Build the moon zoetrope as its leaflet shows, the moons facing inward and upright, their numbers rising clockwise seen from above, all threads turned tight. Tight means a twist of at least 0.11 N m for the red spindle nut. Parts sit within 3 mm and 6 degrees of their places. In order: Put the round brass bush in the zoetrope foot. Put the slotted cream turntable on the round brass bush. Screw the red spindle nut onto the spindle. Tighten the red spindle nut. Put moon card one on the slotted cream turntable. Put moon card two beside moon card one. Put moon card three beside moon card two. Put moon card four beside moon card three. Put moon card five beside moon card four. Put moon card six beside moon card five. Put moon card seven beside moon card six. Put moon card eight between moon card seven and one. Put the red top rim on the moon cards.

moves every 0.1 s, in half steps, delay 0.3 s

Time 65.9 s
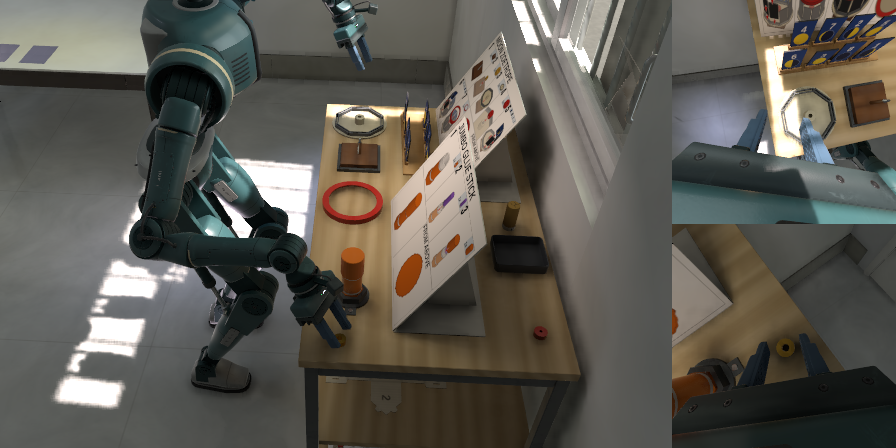C542 R506768463548585477456500410042e410735500 L524733682542588480457500410046e445681743

hold
hold
hold
hold
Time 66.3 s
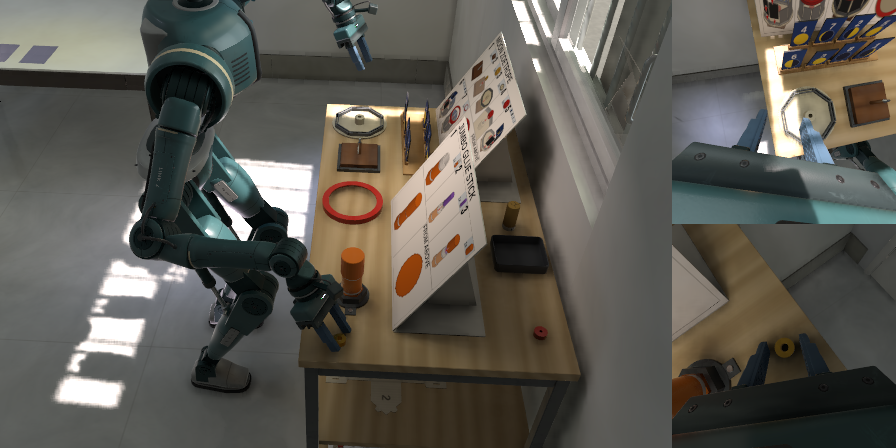C542 R506770464548585477457500410042e410735500 L524733682543588480457500410046e445681743

hold
R500500498500500500493
R500500498500500500504
R500500500
hold
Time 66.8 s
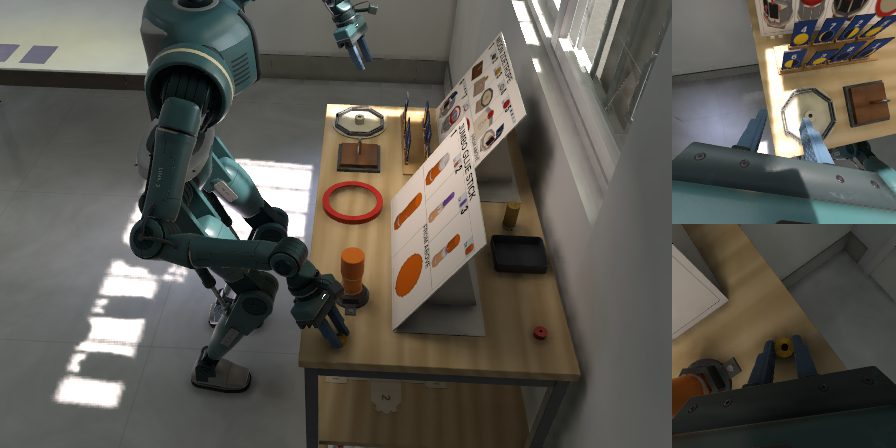C542 R506770464547585477457499410025e410735500 L524733682543588480457500410046e445681743

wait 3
R500462500
R502422502
R503394509500498500500
R505386519502496500500
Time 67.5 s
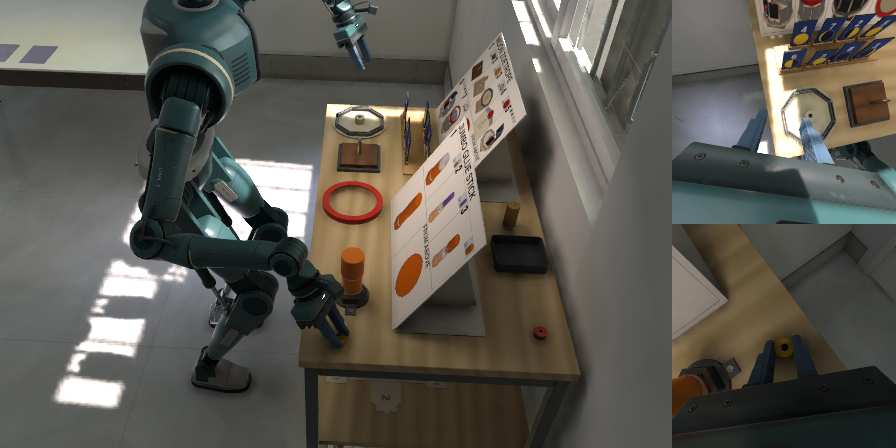C542 R506769464547585477456500410025e410735500 L524733682543588480457500410046e445681743

R511384532502494500500
R516390549500490500500
R523414575500484500500
R530444597500480500500e538480480
